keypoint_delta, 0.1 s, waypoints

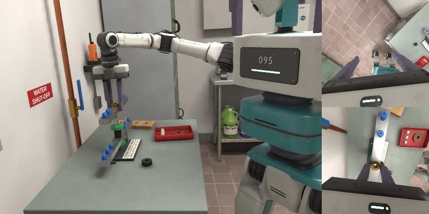R -196 274 1001, 1 100 0, 100 -1 -7, 35. L 196 3 477, 0 100 1, -72 0 69, 128. Base. Camera 459, -2 27 96, 100 6 0

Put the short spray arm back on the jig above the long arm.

R499504502532500498464500502 L501500500 B500500500
